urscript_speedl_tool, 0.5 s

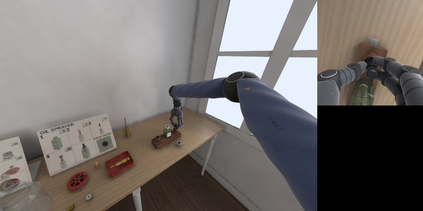R 154 595 788, 0 100 0, 70 0 -72, 10, tips 0 -18 176, 15 15 178, -15 15 178. Base. Camera 713, 0 44 90, 100 0 0

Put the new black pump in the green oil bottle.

speedl(in_tool([0.001, 0.000, -0.048, 0.00, 0.00, 0.00]), a=5)
rq_move(255)
set_thumb([0.000, 0.000, 0.000])
set_index([0.000, 0.000, 0.000])
set_middle([0.000, 0.000, 0.000])
set_base([0.000, 0.000, 0.000])
